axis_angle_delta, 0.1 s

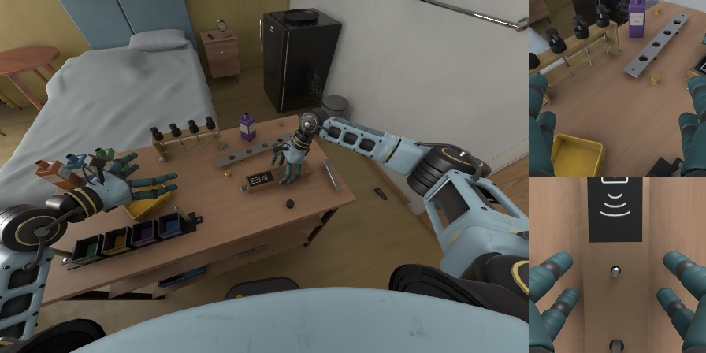R 498 -124 43, -7 37 -93, 98 18 0, 74, tips 19 -45 131, 19 46 131, -19 44 131, -19 -45 131. L 440 247 192, 76 -47 -44, -56 -82 -9, 112, tips 19 66 131, 19 -66 131, -19 -66 131, -19 66 131. Base. Camera 124 -10 568, 57 -8 -82, -14 -99 0

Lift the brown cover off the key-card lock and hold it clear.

right position: 0.0 0.0 -1.5; rotation: -0.24 -0.95 -0.20 0.1; gripper: 7.4; index: 0.0 0.0 0.0; middle: 0.0 0.0 0.0; ring: 0.0 0.0 0.0
left position: 0.0 0.0 0.0
base: 0.0 0.0 0.0
